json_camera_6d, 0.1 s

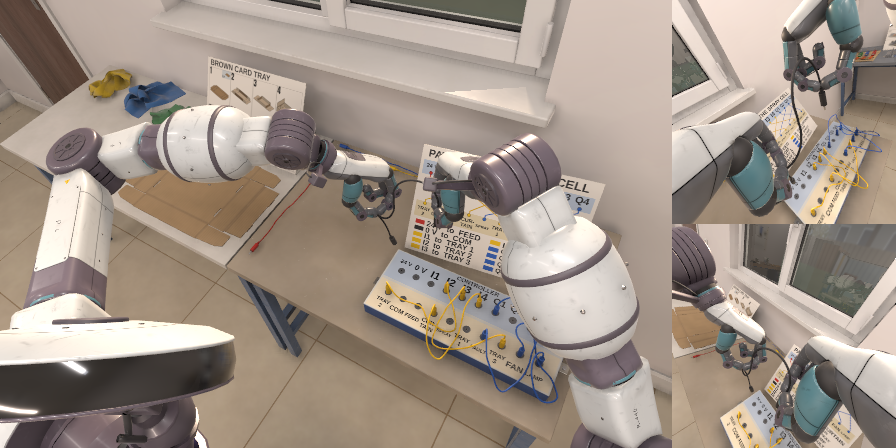R 185 -22 823, -12 61 79, 6 -79 61, 0, tips 24 45 134, 28 66 136, 9 55 79. L 85 -21 944, 24 75 61, -88 43 -18, 0, tips 24 -49 134, 28 -65 136, 9 -55 85. Base. Camera 1084, -14 -61 -78
{"right": {"position": [0.185, -0.022, 0.823], "rotation": [-0.992, -0.115, -0.059, 0.055, -0.787, 0.614], "gripper": 0.000, "thumb": [0.024, 0.045, 0.134], "index": [0.028, 0.066, 0.136], "middle": [0.009, 0.055, 0.079]}, "left": {"position": [0.085, -0.021, 0.944], "rotation": [0.401, 0.497, -0.770, -0.883, 0.434, -0.180], "gripper": 0.000, "thumb": [0.024, -0.049, 0.134], "index": [0.028, -0.065, 0.136], "middle": [0.009, -0.055, 0.085]}, "base": [0.000, 0.000, 0.000]}

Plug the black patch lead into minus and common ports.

{"right": {"position": [0.173, -0.054, 0.791], "rotation": [-0.992, -0.114, -0.058, 0.055, -0.787, 0.615], "gripper": 0.001, "thumb": [0.024, 0.051, 0.132], "index": [0.029, 0.060, 0.133], "middle": [0.009, 0.055, 0.079]}, "left": {"position": [0.085, -0.021, 0.944], "rotation": [0.404, 0.500, -0.766, -0.882, 0.435, -0.182], "gripper": 0.000, "thumb": [0.024, -0.053, 0.132], "index": [0.028, -0.062, 0.134], "middle": [0.009, -0.055, 0.085]}, "base": [0.000, 0.000, 0.000]}
